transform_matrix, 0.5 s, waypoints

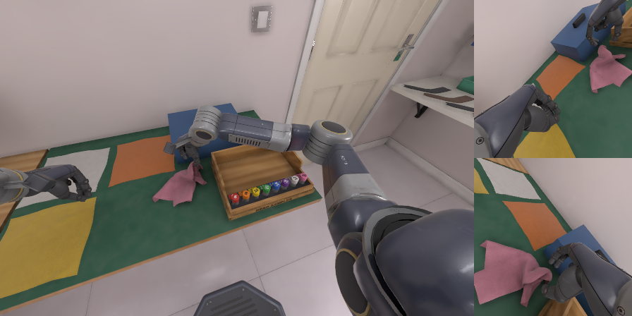R 567 1 96, 0 0 -100, 89 45 0, 44, tips 15 17 125, 24 76 125, 7 76 125, -10 40 66, -21 39 59. L 461 290 158, 0 -1 -100, -98 22 0, 0, tips 16 -44 124, 23 -54 125, 6 -51 125, -10 -41 61, -21 -40 55. Base. Camera 110 -24 553, 66 -21 -72, -31 -95 0
right matrix: -0.455 0.891 0.000 0.567 0.891 0.455 0.002 0.001 0.002 0.000 -1.000 0.096; gripper: 0.044; thumb: 0.015 0.017 0.125; index: 0.024 0.076 0.125; middle: 0.007 0.076 0.125; ring: -0.010 0.040 0.066; little: -0.021 0.039 0.059
left matrix: -0.218 -0.976 -0.004 0.461 -0.976 0.218 -0.005 0.290 0.006 0.003 -1.000 0.158; gripper: 0.000; thumb: 0.016 -0.044 0.124; index: 0.023 -0.054 0.125; middle: 0.006 -0.051 0.125; ring: -0.010 -0.041 0.061; little: -0.021 -0.040 0.055
base: 0.000 0.000 0.000

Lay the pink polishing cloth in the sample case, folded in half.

right matrix: -0.455 0.890 -0.002 0.563 0.890 0.455 0.002 0.001 0.002 -0.001 -1.000 0.122; middle: 0.006 0.076 0.125
left matrix: -0.218 -0.976 -0.004 0.461 -0.976 0.218 -0.006 0.290 0.006 0.002 -1.000 0.158; gripper: 0.001; thumb: 0.015 -0.047 0.123; index: 0.023 -0.052 0.125; middle: 0.006 -0.048 0.124
